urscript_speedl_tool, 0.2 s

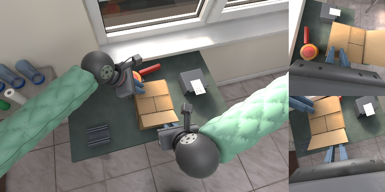R 98 537 127, -10 86 49, 98 0 19, 16. L 2 546 272, 56 82 11, 19 0 -98, 16. Base. Camera 805, 3 91 40, 100 -3 0

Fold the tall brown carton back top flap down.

speedl(in_tool([0.123, 0.001, 0.003, 0.00, 0.00, 0.00]), a=5) # right
rq_move(220) # right
speedl(in_tool([0.000, 0.000, 0.000, 0.00, 0.00, 0.00]), a=5) # left
rq_move(217) # left
set_base([0.000, 0.000, 0.00])
